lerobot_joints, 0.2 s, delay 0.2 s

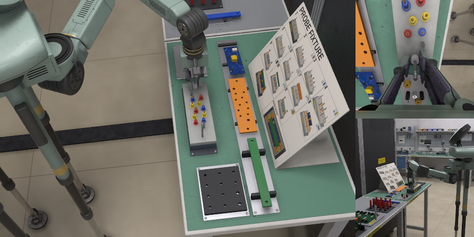R joints -43 106 79 119 70 91 34, 610 -138 874, 0 0 -100, -93 37 0, 19. Torso joints 572. Camera 201 -952 1918, 23 55 -81, 89 -45 -6
{"j1.pos": -42.8, "j2.pos": 106.4, "j3.pos": 79.0, "j4.pos": 118.8, "j5.pos": 70.3, "j6.pos": 91.2, "j7.pos": 33.8, "grip.pos": 16, "t1.pos": 572.2}

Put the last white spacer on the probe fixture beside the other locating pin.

{"j1.pos": -42.8, "j2.pos": 106.6, "j3.pos": 78.7, "j4.pos": 118.6, "j5.pos": 70.0, "j6.pos": 91.4, "j7.pos": 33.9, "grip.pos": 19, "t1.pos": 572.2}
